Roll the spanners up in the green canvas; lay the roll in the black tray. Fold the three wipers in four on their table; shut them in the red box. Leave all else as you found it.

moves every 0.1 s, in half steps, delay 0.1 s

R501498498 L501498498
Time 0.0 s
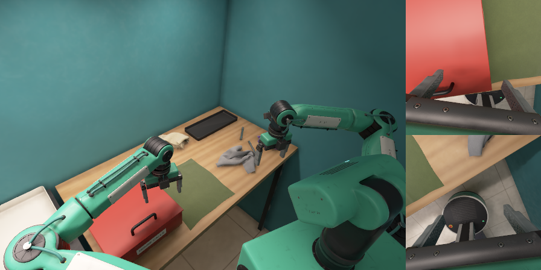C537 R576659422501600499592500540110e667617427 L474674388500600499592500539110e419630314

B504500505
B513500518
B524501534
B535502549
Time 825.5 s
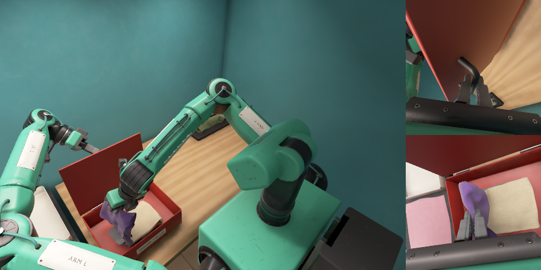C537 R439674372456589510570527566006e522593431 L423644407575566504445559559010e407620315

R520526519
R522528520
R522526520
R522524518501500498500
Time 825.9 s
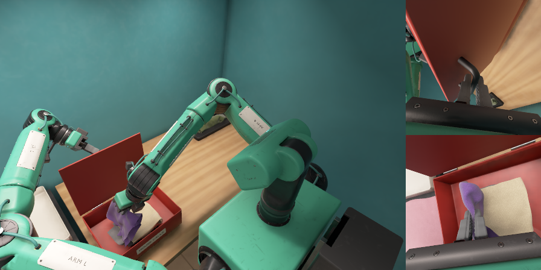C537 R443680376456589510570527566006e524595435 L423644407575566504445559559010e407620315

R522524518
R522524518501500498500
R523524520e505504512
R523524520503500499500e505504509
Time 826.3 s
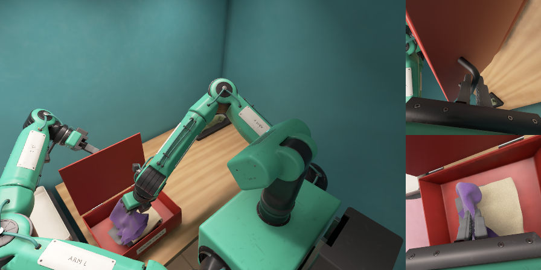C537 R447686380457590511570526566006e525596438 L423644407575566504445559559010e407620315

R522522520e505508512
R522524520501500498500e506510514
R523524520501500498500
R524522519504500497500
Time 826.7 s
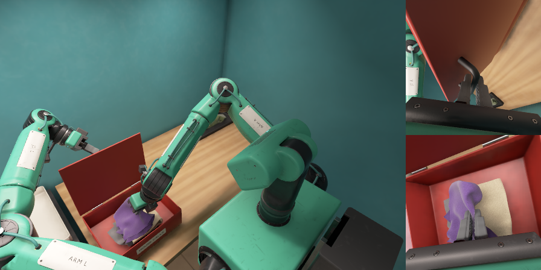C537 R451691384458590512571524567006e527597441 L423644407575566504445559559010e407620315

R522520520504500497500
R519518516504500497500
R514514512
R510510507501500498500
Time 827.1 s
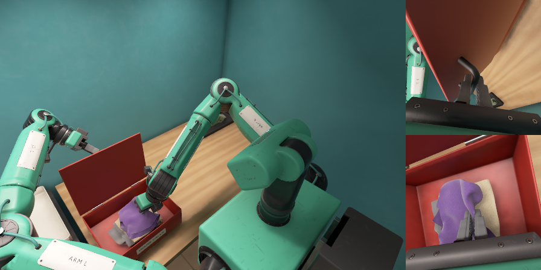C537 R455696388460590514571521567006e527598442 L423644407575566504445559559010e407620315

R507504504
hold
hold
R502498501
R502498501500500500510
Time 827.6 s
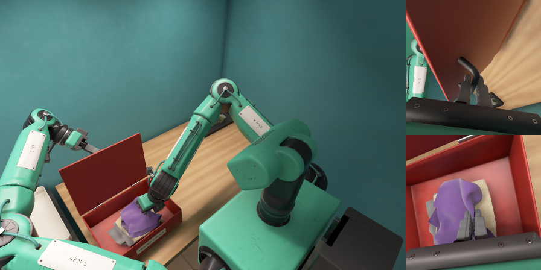C537 R456697388460591514571521567006e527599443 L423644407575566504445559559010e407620315

R505498503502500501506
R507498504503500499512
R509498504
R508498506501500498507
